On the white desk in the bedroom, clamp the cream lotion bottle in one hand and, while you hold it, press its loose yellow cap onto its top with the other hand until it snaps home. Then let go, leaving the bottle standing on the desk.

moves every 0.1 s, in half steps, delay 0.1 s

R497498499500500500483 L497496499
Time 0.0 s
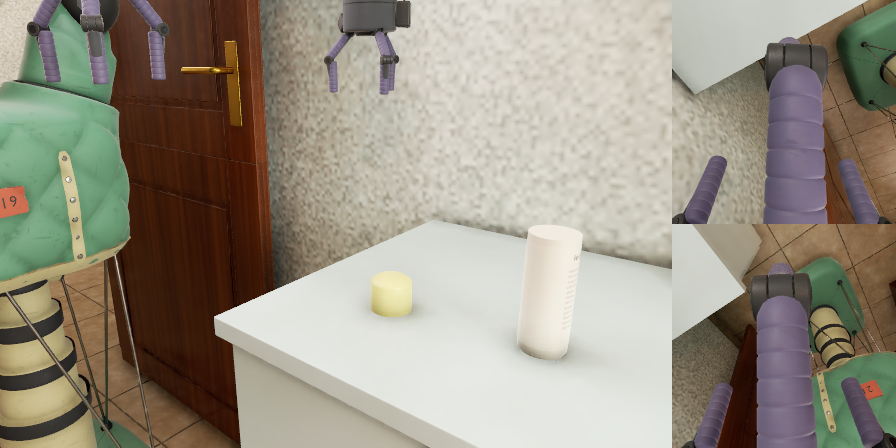C518 R445505382500600500434500425102e369402391 L515513465500600500434500425102e452403502

R522506510499498498500 L511510491497506493500
R562522524500494494500 L535532474492516482500
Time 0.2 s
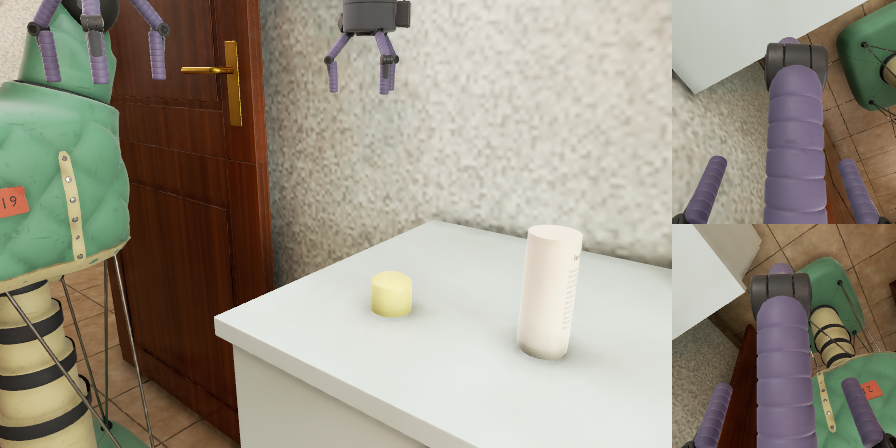C518 R446505382500600500435500424101e369402391 L515513464501600500434500425102e452404502

R599536539498490490500 L553552460488524472500
R616544544497488488500 L562560452489530468500
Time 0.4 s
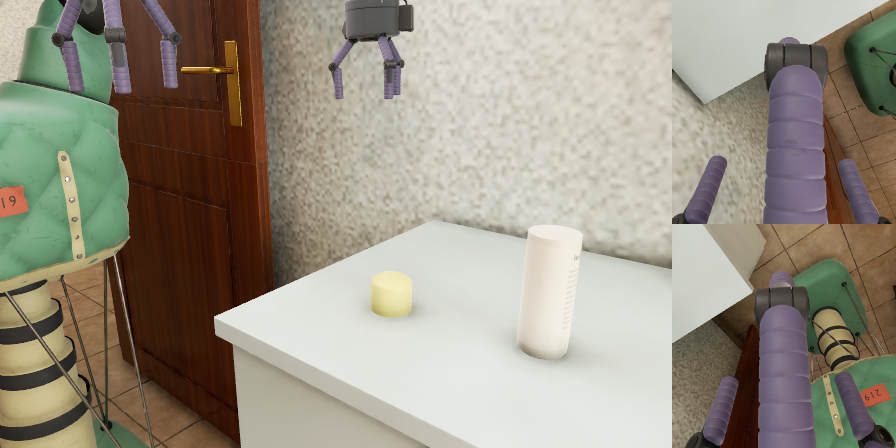C518 R454508385502600500437501423085e376405392 L520518461508600496429503430102e454406501

R619546545496488486500 L563558448488530466500
R617548546496488486500 L559554445487532464500
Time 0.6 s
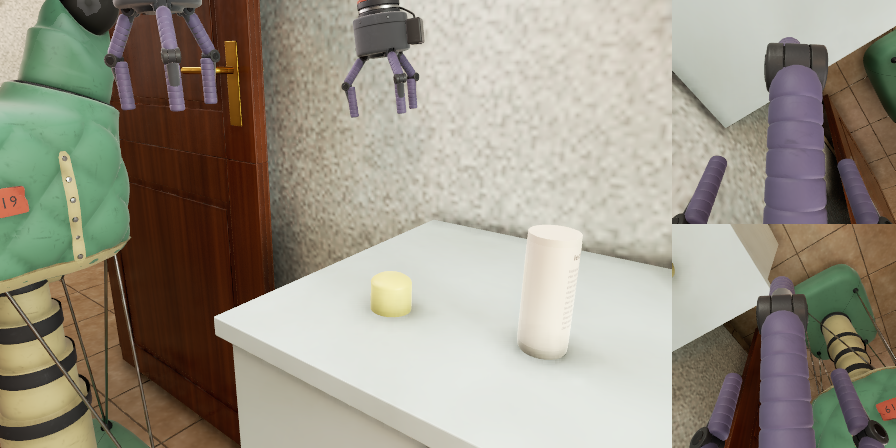C518 R465512389505600499439502420085e384410394 L526524457516598492423508436102e457409499

R614552545496488486500 L557550444485532465500
R614556545496488486500 L556548442485532465500
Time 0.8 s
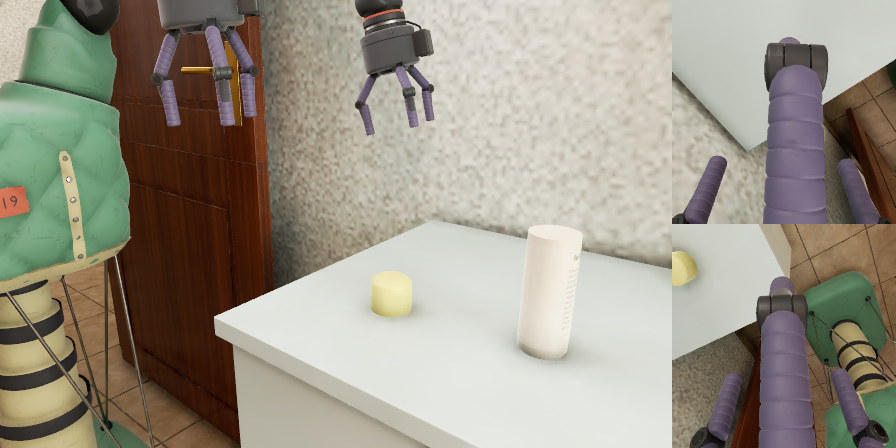C518 R475517393509600498442503418085e392415397 L531528452525596486419513443102e460412497

R614560543497488484500 L555546440485530465500
R611564542497488484500 L552544439484530463500
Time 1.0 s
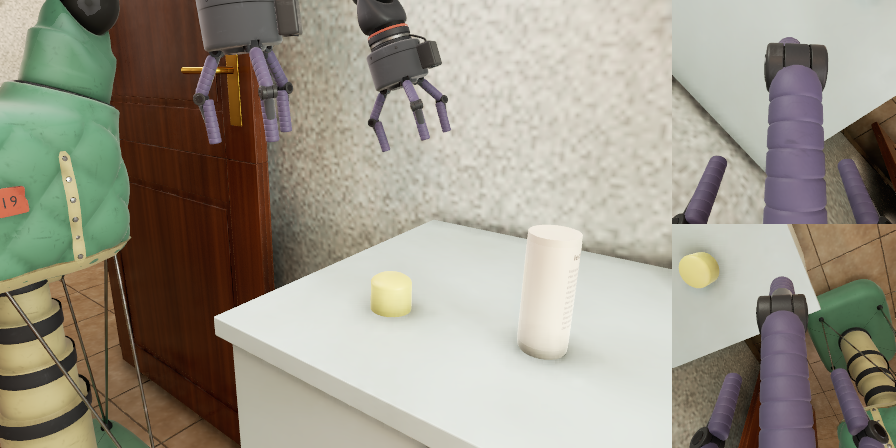C518 R485522397512599497446505416085e399422400 L536533447533592480415519450102e463416496

R606572540498488486500 L550540438484530463500
R601578540496488486500 L545536436485530465500
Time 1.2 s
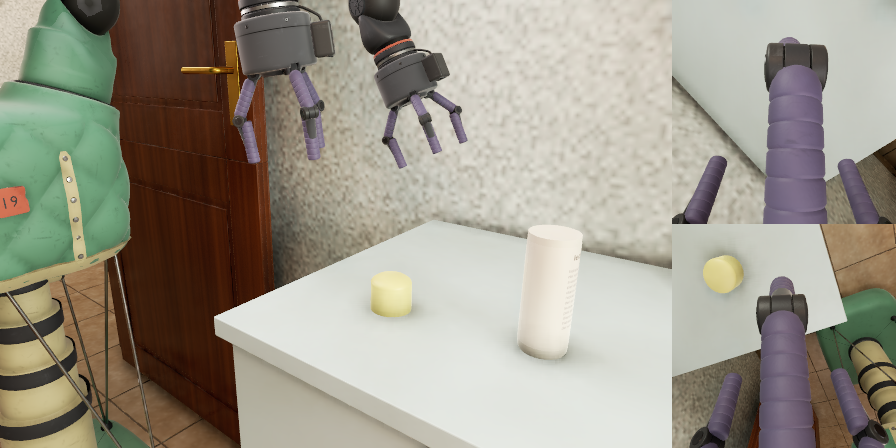C518 R495529400516599497449506414085e406429402 L541537442540587473414526457102e466421494

R594586537496488486500 L540534435485532465500
R586596533496488484500 L536532435485532465500
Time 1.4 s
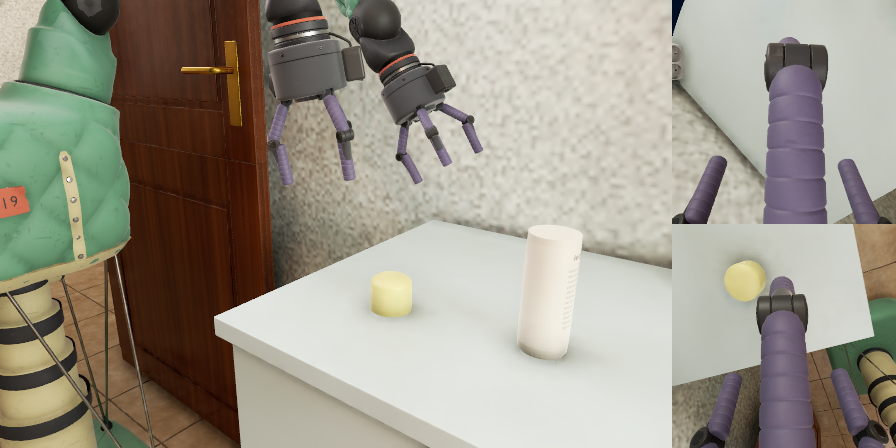C518 R503536404519598497452507412085e412438405 L545540436546582465413533464102e467427492

R570606527498490486500 L531530435485530465500
R552618520498492490500 L529528434485530465500
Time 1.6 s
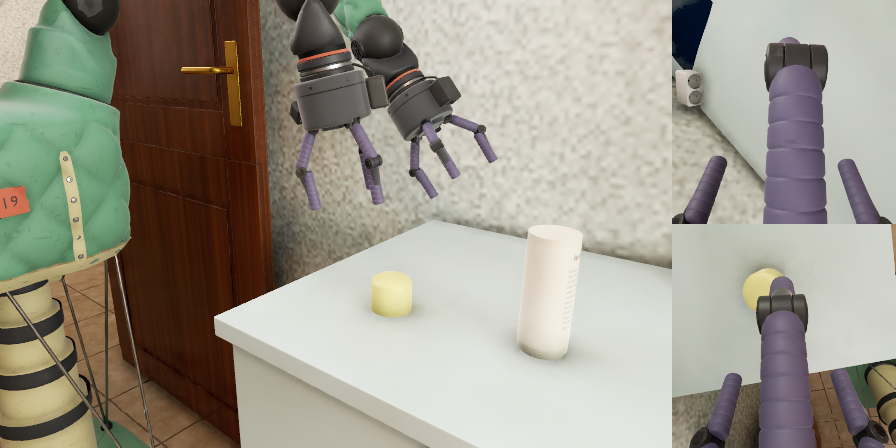C518 R510545407523597497455508411085e416448408 L548544431550575457413540470102e466434491

R531598511 L520522448488524471500
R513558505 L509510470
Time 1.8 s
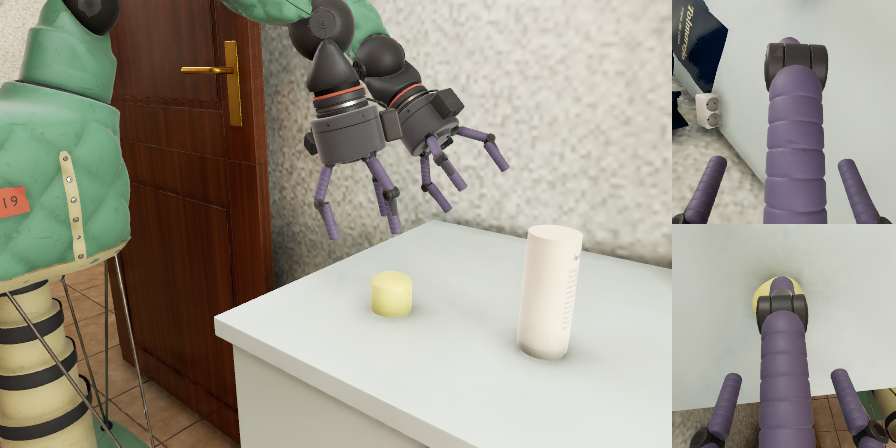C518 R514557408524597497457508410085e420457410 L551547425553568449416548477102e466442489

R504518500 L502500488
hold
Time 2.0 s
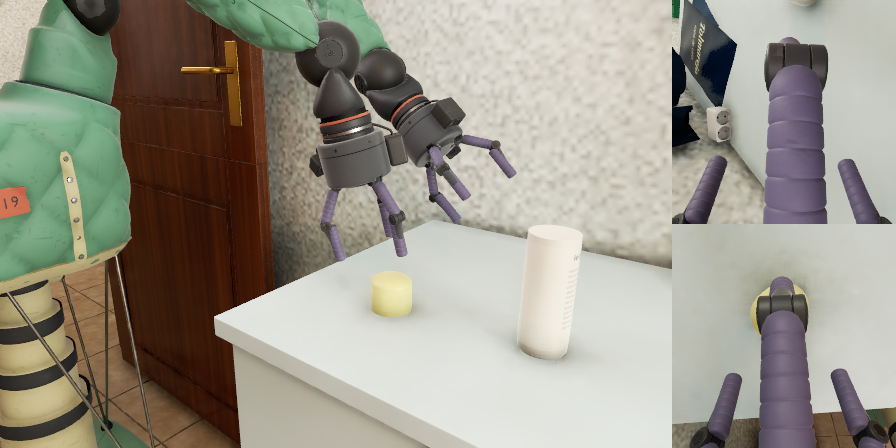C518 R515558408525597497457508410085e420460410 L551547424554567448416550477102e465444489

hold
hold
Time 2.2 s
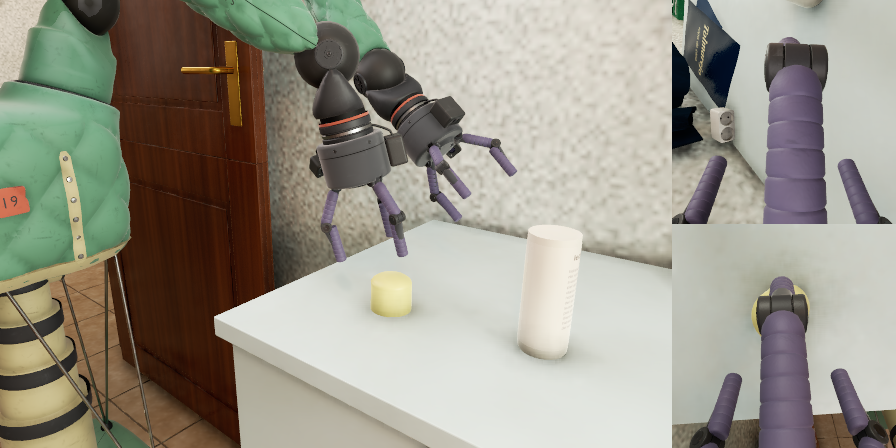C518 R514558408525597497457508410085e420460410 L551547424554566448416550477102e465444489

hold
hold
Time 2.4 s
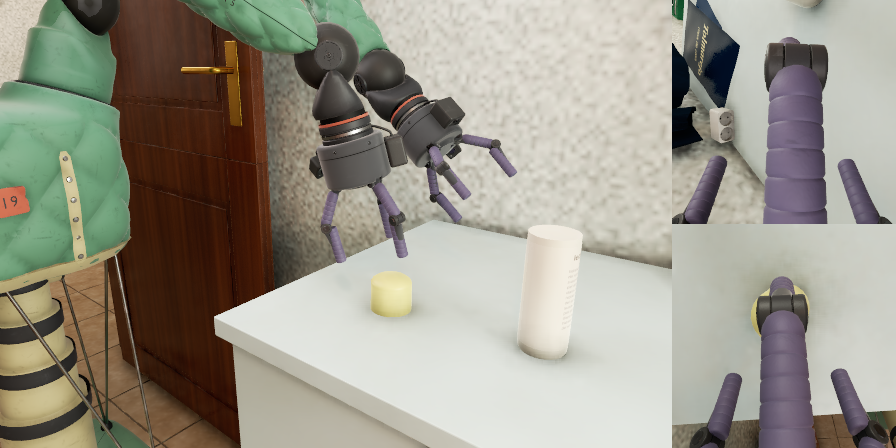C518 R515558408525597497457508410085e420460410 L551547424554566448416550477102e465444489

R494494500 L496494500
R493492499 L494492500
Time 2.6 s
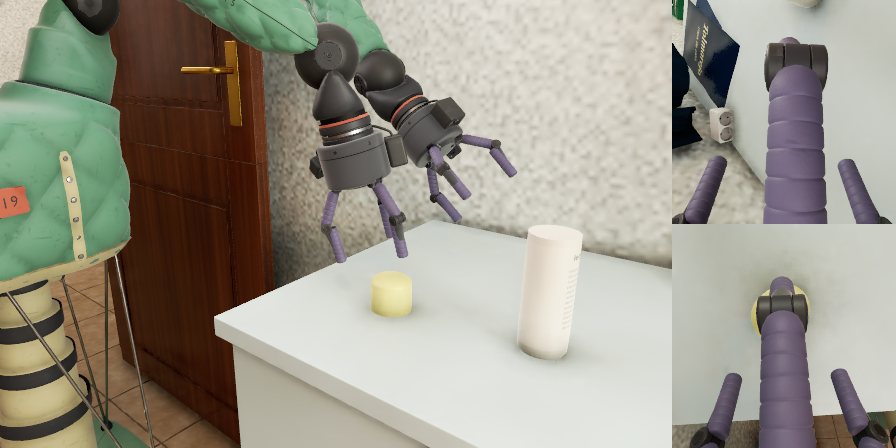C518 R514558408525597497457508410085e420460410 L551547424554566448416550477102e465444489

hold
hold
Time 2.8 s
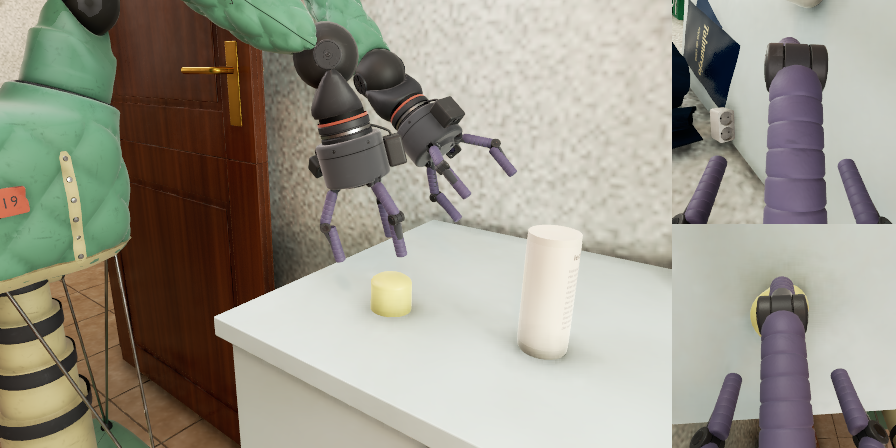C518 R514558408525597497457508410085e420459410 L551546424554566448416550477102e465444489

hold
R506522500 L505508476497510488500e502538488
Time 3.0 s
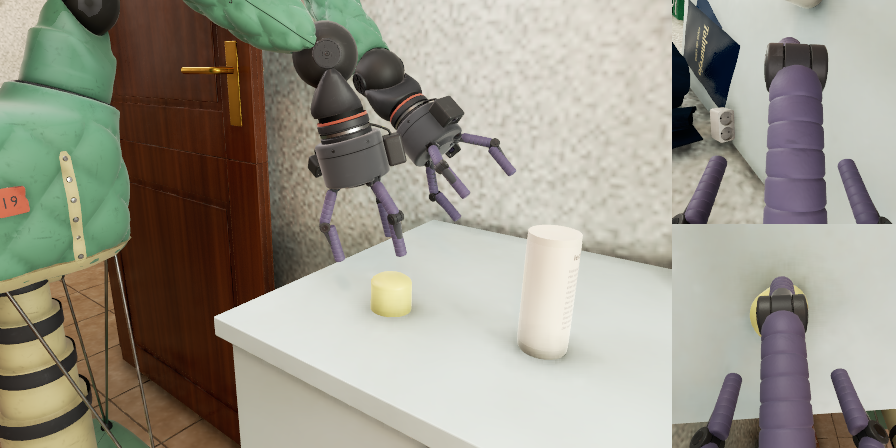C518 R514558408525597497457508410085e420459410 L551546424554566448417550477102e465444489

R515548500 L516518454493522477500e507570482
R517566499 L517528438489528468500e514588477
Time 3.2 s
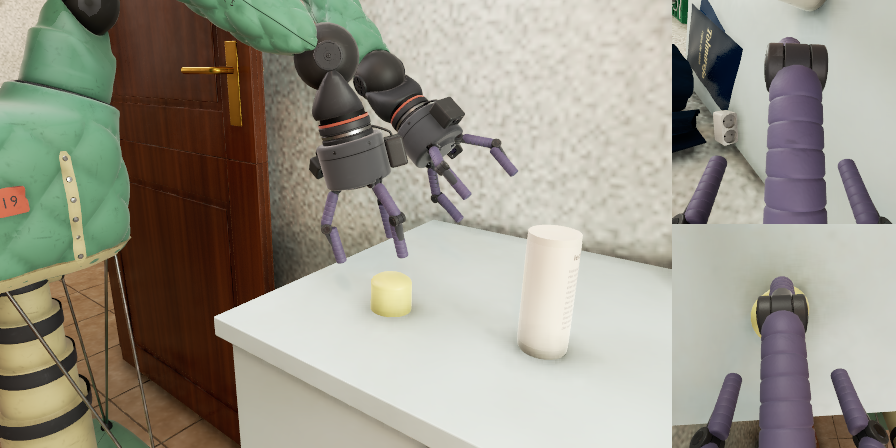C518 R515561408525597497457508410085e421463410 L552548421555563444418554481102e465448488

R517560499 L517526437486530467500e517590478
R514546498501500497500 L510522437485530465500e519590477
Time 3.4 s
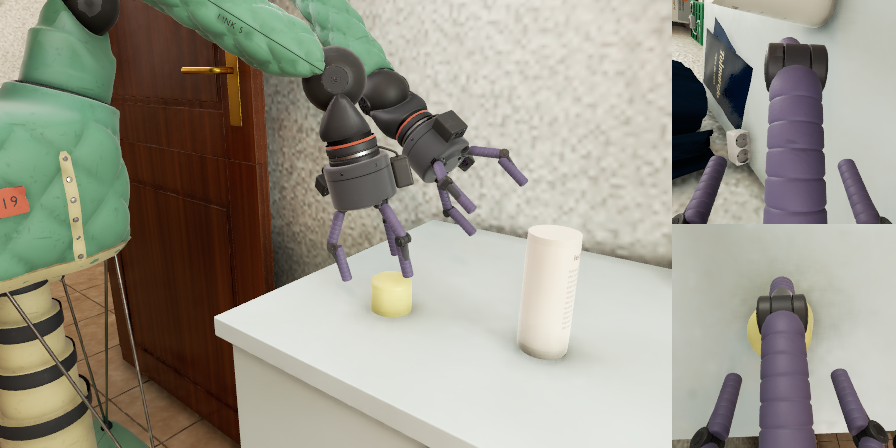C518 R518569408525597497457508410085e422471411 L554552414555553435423563487102e467455486

R508534499501500497460 L507518439485530465500
R504520498499500498460 L500520439485530465500
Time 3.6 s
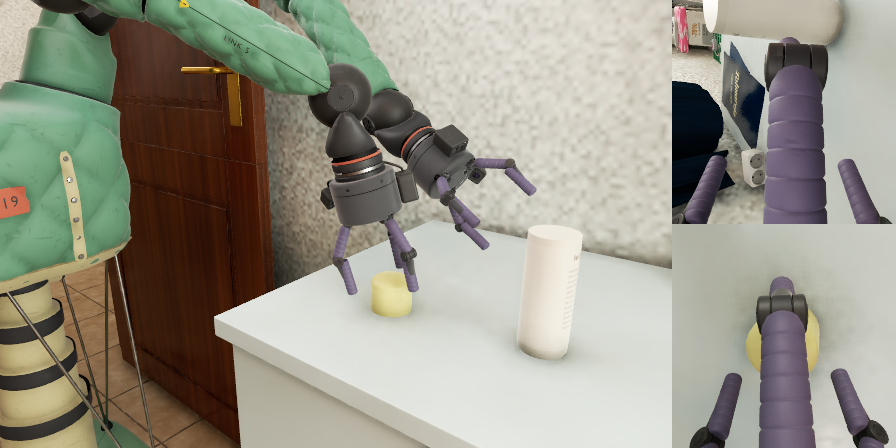C518 R519572408526597497457509410085e423476412 L555554408553545428429570491102e468462484

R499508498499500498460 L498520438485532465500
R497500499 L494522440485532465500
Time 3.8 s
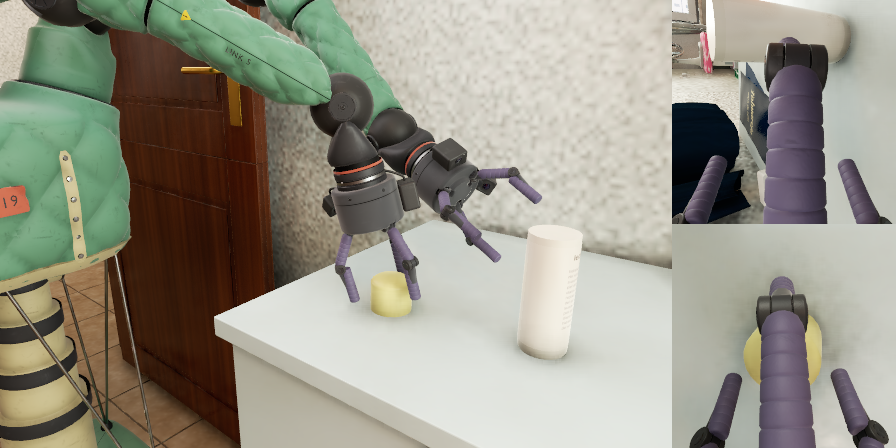C518 R519573407526597497457509410085e423477413 L555555404551539423434575494102e469470482

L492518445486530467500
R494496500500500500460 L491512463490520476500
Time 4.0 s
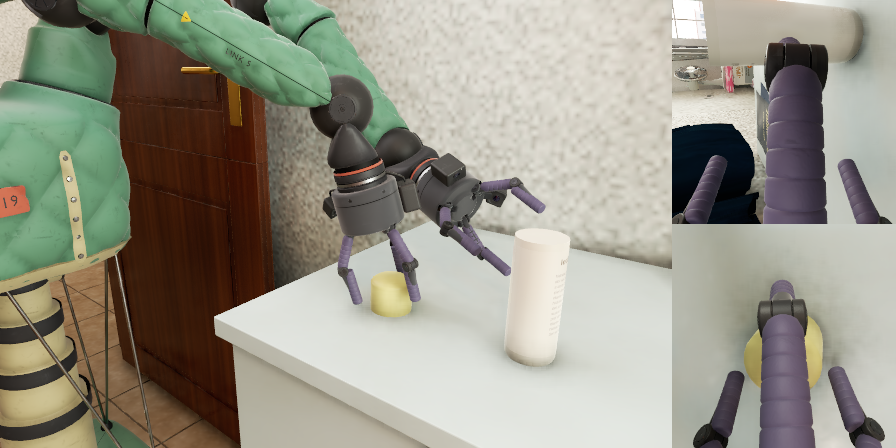C518 R519573407526596497457509410056e423477412 L555558398546529416442582497102e470477480

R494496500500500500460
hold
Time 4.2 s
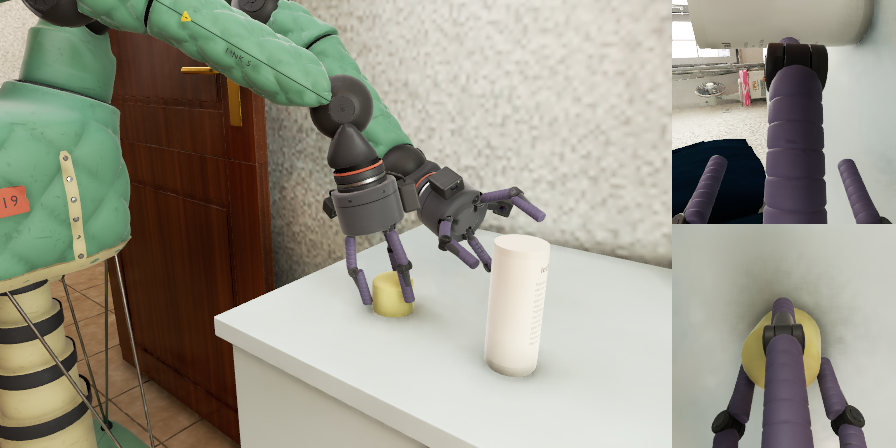C518 R519573407526597497457509410054e423477412 L554558397545526415445584497102e471481479

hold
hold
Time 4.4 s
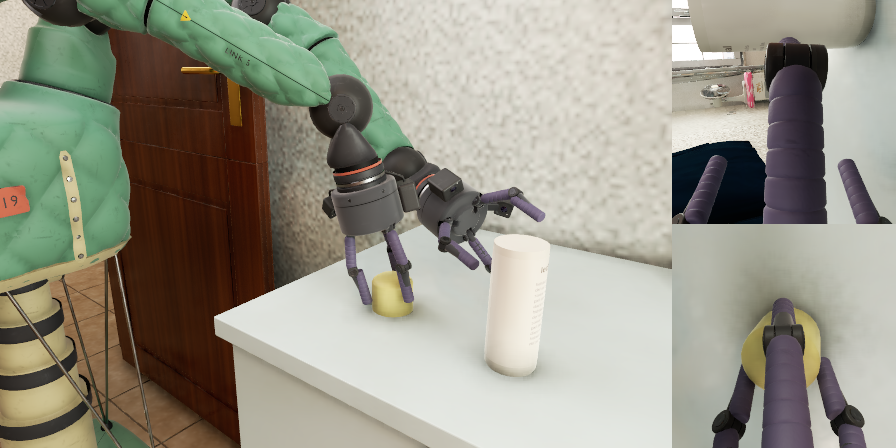C518 R519573407526597497457509410054e423477412 L554558397545526415445584497102e471481479

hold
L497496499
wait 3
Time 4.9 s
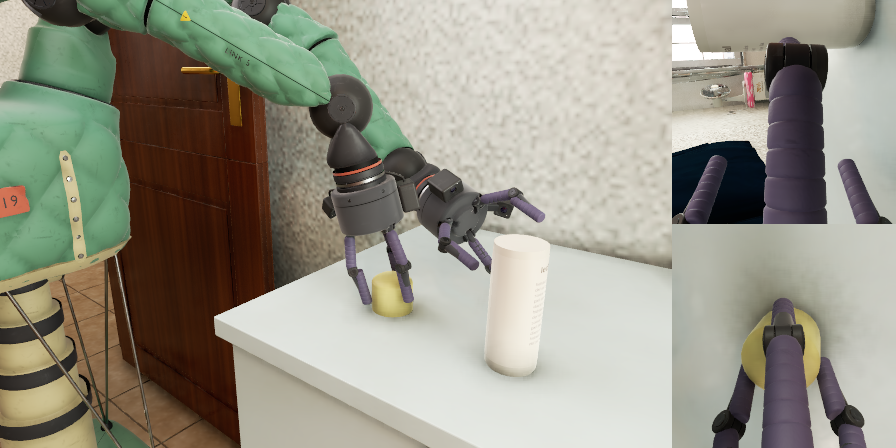C518 R519573407526597497457509410054e423477412 L554558397545526415445584497102e471481479

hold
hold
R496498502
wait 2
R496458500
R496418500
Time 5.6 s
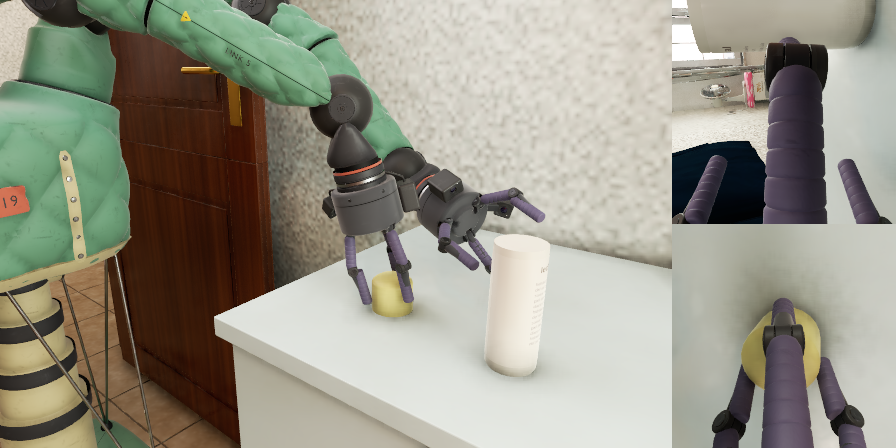C518 R519572408526597497457509410054e423476412 L554559397545526415445584497102e471481479

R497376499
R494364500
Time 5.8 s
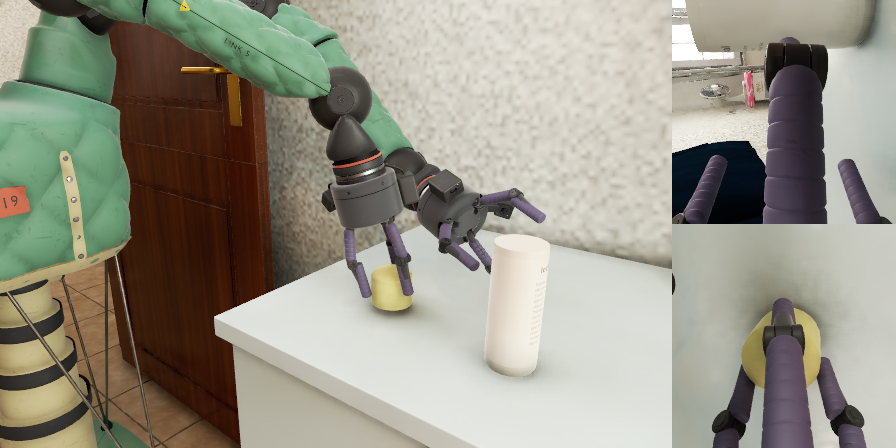C518 R519565407527596497457509410054e422467411 L555559397545526415445584497102e471481479

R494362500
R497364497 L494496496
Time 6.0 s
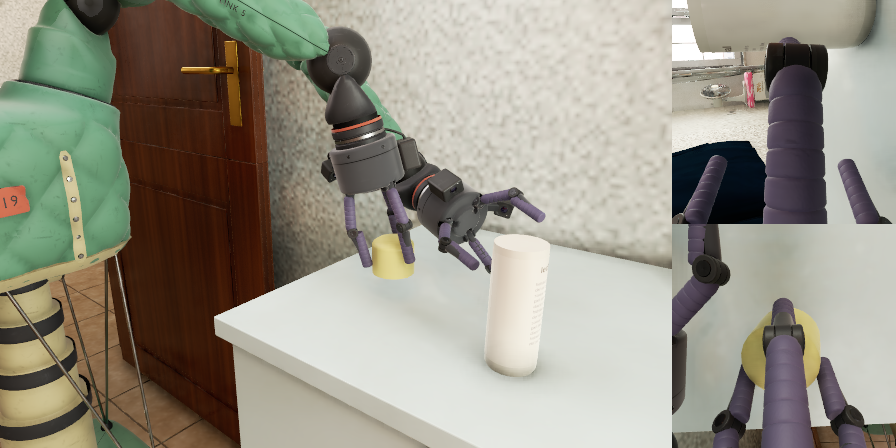C518 R519554408527596497457509410054e421458411 L554558397545526415445584497102e471481479

R497376477 L474498474500506500500
R497394456 L456500447500514500500
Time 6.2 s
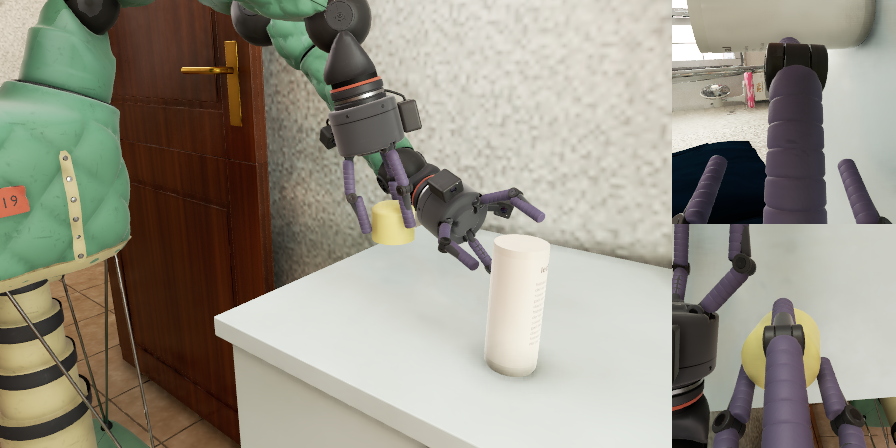C518 R519540407526596497457509410054e419452410 L554558396544526414445584497102e471481478

R494430429 L458506420500518500500
R493466416 L476510408500518500500
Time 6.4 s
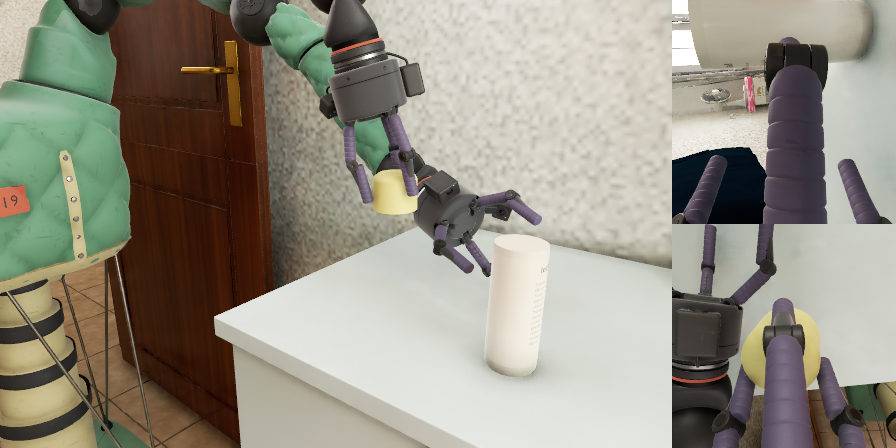C518 R519532401526596497457509410054e418448408 L549559389540526412445584500102e470482475

R494488433 L498516408500512500500
L513518417
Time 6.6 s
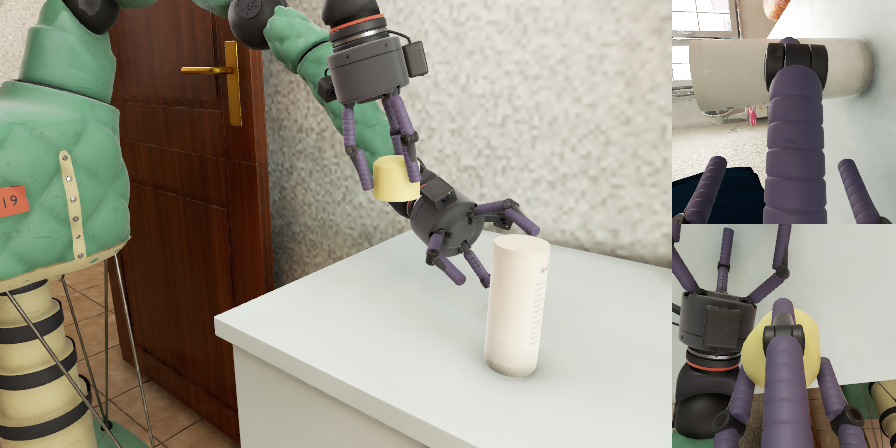C518 R518532394526597498457509410054e418449404 L549561381535526410445583503102e471487471

L517514432
L515510448
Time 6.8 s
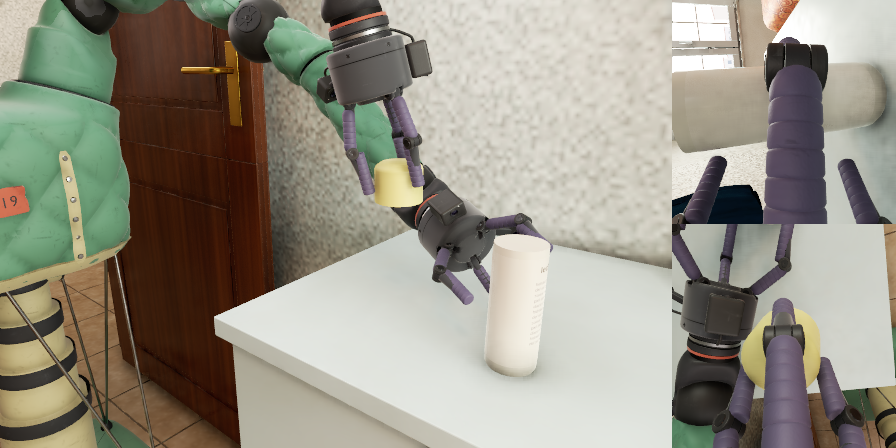C518 R518532393526597497457509410054e418449404 L550562376535526410445583503102e471492466

R496496502 L508504468
hold
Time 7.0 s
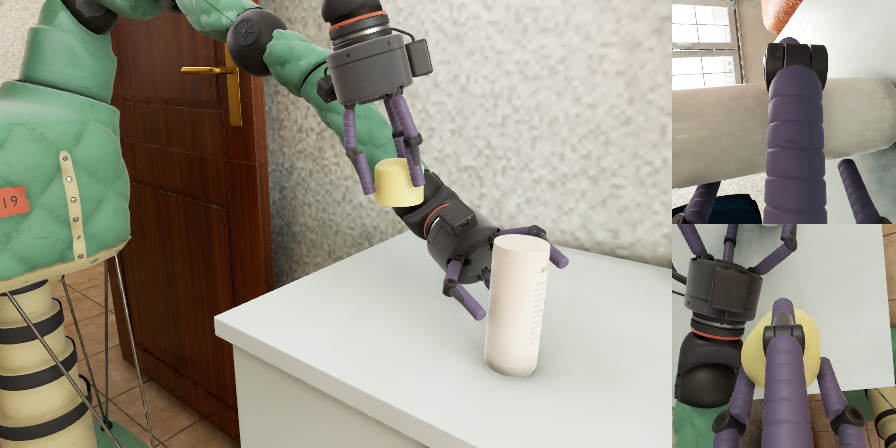C518 R518531393526597497457509410054e418449404 L552564371534526410445583503102e471495463

hold
L498494501499500498460
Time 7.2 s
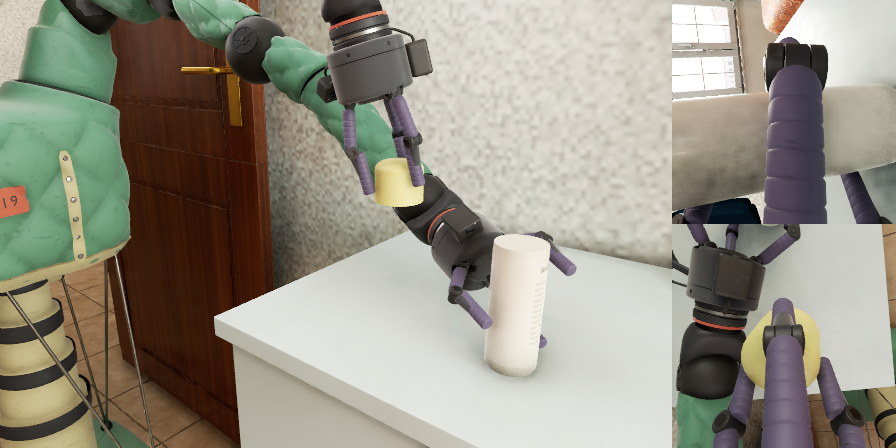C518 R518532393526597497457509410054e418450404 L552564370535526410445583503102e470496463

L496494502499500498460
R496496500 L496494502500500500460
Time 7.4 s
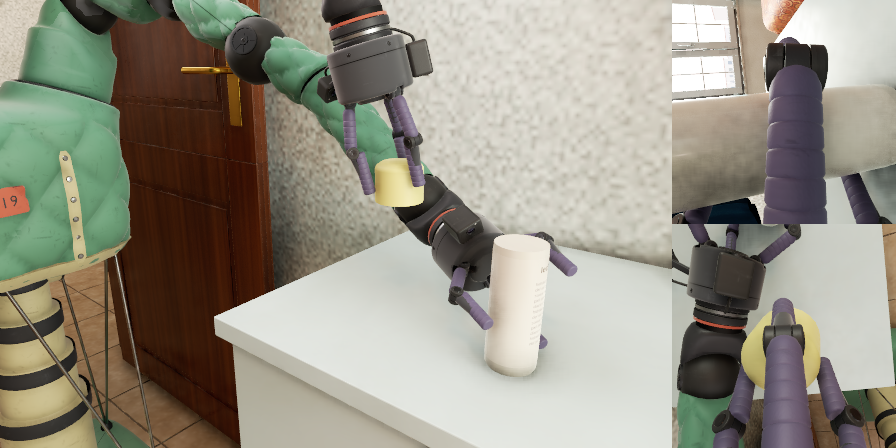C518 R518532393526597497457509410054e418450404 L552564370535526410445584503099e470496463

L496494502500500500460
L496494502500500500460
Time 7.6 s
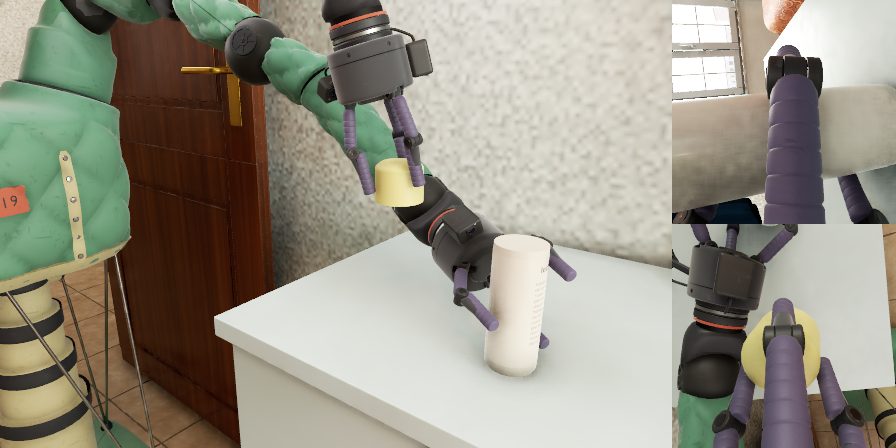C518 R518532393526597497457509410054e418450404 L552564370535526410445584503076e470496463

L496496500500500500490
L496496500500500500490
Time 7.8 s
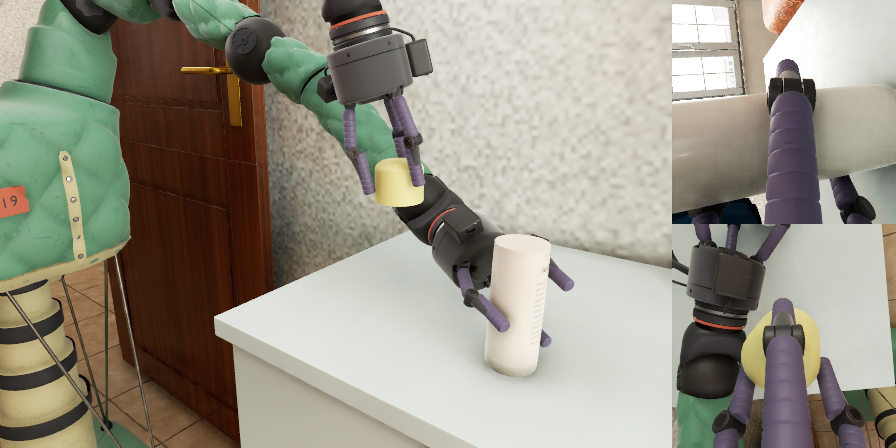C518 R518531393526597497457509410054e418450404 L552564370535526410445584503074e470496463

L496496500500500500490
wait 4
R497496499 L482482510
